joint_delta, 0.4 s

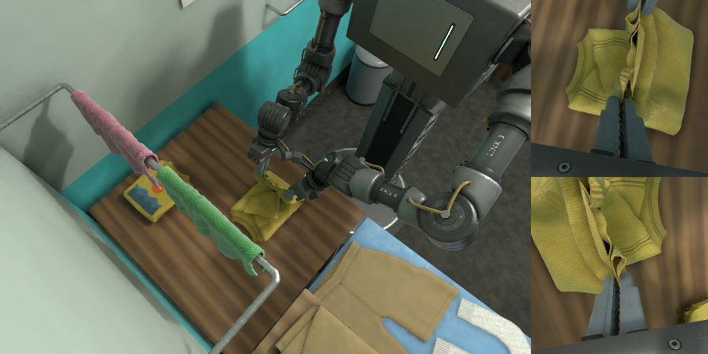R joints 8 1 -20 109 5 -95 -80, 499 -140 892, 36 8 -93, 93 7 37, 4. L joints 70 15 -108 100 -35 -38 64, 490 -25 894, 36 -43 -83, -93 -7 -37, 4. Torso joints 861. Base. Camera 838 272 1882, -30 -35 -89, -73 68 -2

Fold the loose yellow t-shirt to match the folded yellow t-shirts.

R569463545393461488496497 L512490516396490623479503 B500500500
